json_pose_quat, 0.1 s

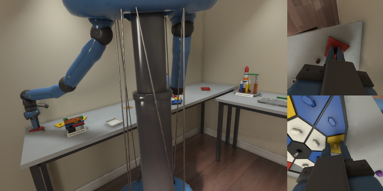R 497 -198 26, 0 0 -100, -98 18 0, 34. L 244 766 21, 0 0 -100, 99 13 0, 12. Base. Camera -777 93 445, 96 -8 -26, -10 -99 -8
{"right": {"position": [0.497, -0.198, 0.026], "rotation": [0.000, -0.640, 0.768, -0.001], "gripper": 0.034}, "left": {"position": [0.244, 0.766, 0.021], "rotation": [0.000, 0.660, 0.752, 0.002], "gripper": 0.012}, "base": [0.000, 0.000, 0.000]}

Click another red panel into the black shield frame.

{"right": {"position": [0.496, -0.198, 0.030]}, "left": {"position": [0.245, 0.765, 0.024], "gripper": 0.000}}
